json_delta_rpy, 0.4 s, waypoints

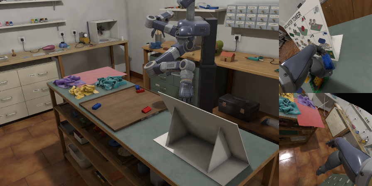R 302 -498 310, 0 0 -100, 100 0 0, 96, tips 15 -12 123, 21 106 124, 4 106 125, -13 107 122, -28 104 102. L 108 684 116, 1 -1 -100, -8 -100 0, 58, tips 16 -10 124, 24 -83 125, 7 -83 125, -10 -43 56, -22 -42 51. Base. Camera 171 1853 707, 14 -91 -39, -99 -13 -5

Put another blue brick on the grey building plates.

{"right": {"position": {"x": 0.1, "y": 0.1, "z": 0.4}, "thumb": {"thumb_x": -0.1, "thumb_y": 0.0, "thumb_z": 0.0}}, "left": {"position": {"x": -130.8, "y": 59.3, "z": -1.5}, "rotation": {"roll": 0.3, "pitch": 0.7, "yaw": 23.0}, "grip": 0.45, "thumb": {"thumb_x": 2.2, "thumb_y": -30.4, "thumb_z": -5.2}, "index": {"index_x": -1.3, "index_y": 15.3, "index_z": -1.9}, "middle": {"middle_x": -0.4, "middle_y": 15.2, "middle_z": -3.0}, "ring": {"ring_x": -0.1, "ring_y": -0.3, "ring_z": -0.2}, "little": {"little_x": 0.7, "little_y": 0.9, "little_z": 0.8}}}
